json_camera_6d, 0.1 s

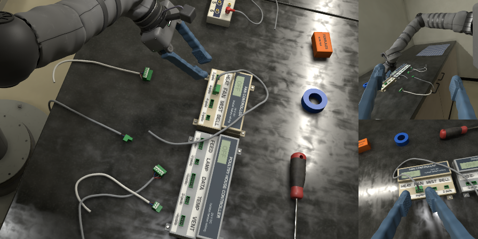R 48 -118 1087, 61 51 60, -23 85 -48, 28. L -362 -562 1049, 28 88 -39, -91 36 17, 124. Camera 1858, 6 -48 -87
{"right": {"position": [0.048, -0.118, 1.087], "rotation": [0.755, -0.153, -0.638, -0.234, 0.845, -0.481], "gripper": 0.028}, "left": {"position": [-0.362, -0.562, 1.049], "rotation": [-0.294, -0.305, -0.906, -0.915, 0.365, 0.174], "gripper": 0.124}}

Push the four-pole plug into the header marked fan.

{"right": {"position": [0.032, -0.138, 1.062], "rotation": [0.780, -0.130, -0.612, -0.234, 0.846, -0.479], "gripper": 0.028}, "left": {"position": [-0.362, -0.562, 1.049], "rotation": [-0.294, -0.305, -0.906, -0.915, 0.365, 0.174], "gripper": 0.124}}
